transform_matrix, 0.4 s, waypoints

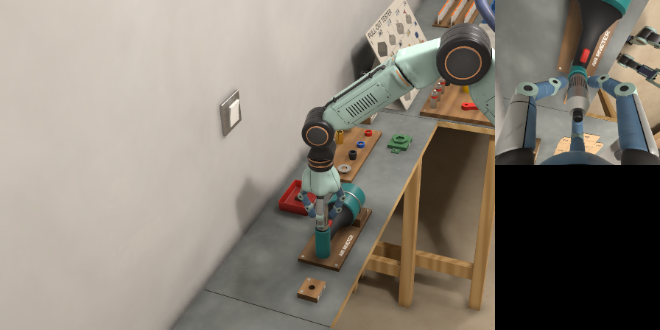R 481 173 954, 1 0 -100, -100 5 -1, 37, tips 0 -27 146, 23 13 146, -23 13 146. Base. Camera -221 1320 1983, 52 -66 -54, -81 -58 -8
matrix: -0.054 -0.999 0.005 0.481 -0.999 0.054 -0.003 0.173 0.003 -0.006 -1.000 0.954; gripper: 0.037; thumb: 0.000 -0.027 0.146; index: 0.023 0.013 0.146; middle: -0.023 0.013 0.146
base: 0.000 0.000 0.000

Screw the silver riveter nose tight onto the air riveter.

matrix: 0.191 -0.981 0.013 0.481 -0.982 -0.191 -0.006 0.173 0.008 -0.012 -1.000 0.954; thumb: 0.000 -0.026 0.146; index: 0.022 0.013 0.146
